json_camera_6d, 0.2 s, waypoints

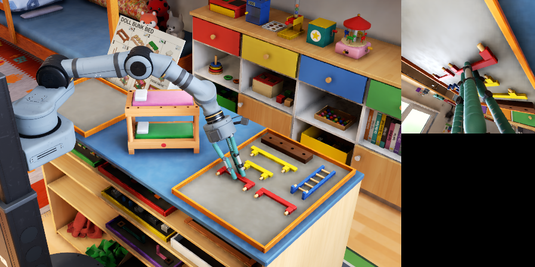R 131 136 1745, 39 91 15, -61 13 78, 22. Base. Camera 1106, 1 -83 -55
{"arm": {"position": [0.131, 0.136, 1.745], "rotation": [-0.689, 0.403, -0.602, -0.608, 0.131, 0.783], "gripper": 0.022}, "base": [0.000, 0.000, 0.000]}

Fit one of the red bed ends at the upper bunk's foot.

{"arm": {"position": [0.130, 0.131, 1.742], "rotation": [-0.688, 0.403, -0.603, -0.609, 0.132, 0.782], "gripper": 0.019}, "base": [0.000, 0.000, 0.000]}
